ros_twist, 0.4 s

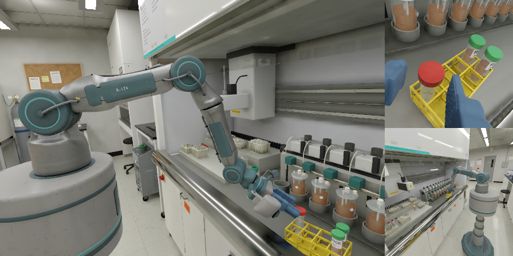R 712 -295 120, 59 -57 -58, -70 -72 0, 54. Camera 133 -716 571, 43 88 -20, 89 -45 -7

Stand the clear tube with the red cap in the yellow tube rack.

twist: {linear: {x: -0.103, y: 0.095, z: 0.143}, angular: {x: 0.00, y: 0.00, z: 0.00}}
gripper: {position: 0.054}
